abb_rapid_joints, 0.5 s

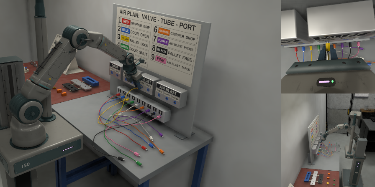R joints -91 36 1 85 -3 30 5, 49 679 1069, 1 48 -87, 100 -2 0, 13. Torso joints 573. Base. Camera 1134 -387 1686, -65 65 -40, 68 73 8
MoveAbsJ [-90.7,35.5,0.8,85.3,-3.3,30.3,4.6], vmax, fine, tool0;
g_MoveTo 12.8;
Set_torso [573.1];
Set_base [0.0,0.0,0.0];

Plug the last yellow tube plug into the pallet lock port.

MoveAbsJ [-90.6,36.9,1.0,82.7,-3.3,30.8,4.4], vmax, fine, tool0;
g_MoveTo 0.0;
